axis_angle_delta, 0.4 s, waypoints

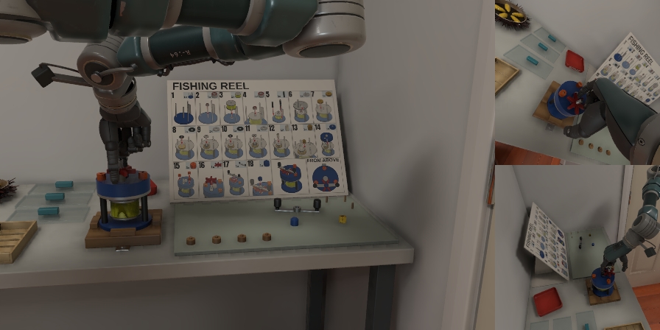R 460 -212 139, 0 0 -100, 100 -6 0, 49, tips 15 3 124, 15 90 125, 6 43 74, -10 40 66, -21 39 60. Base. Camera -369 -321 361, 96 -14 -26, -14 -99 1

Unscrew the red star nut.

position: -0.4 0.1 0.0; rotation: 0.23 0.76 0.60 0.1; gripper: 4.9; thumb: 0.0 0.0 0.0; index: 0.0 0.0 0.0; middle: 0.0 0.0 0.0; ring: 0.0 0.0 0.0; little: 0.0 0.0 0.0
base: 0.0 0.0 0.0
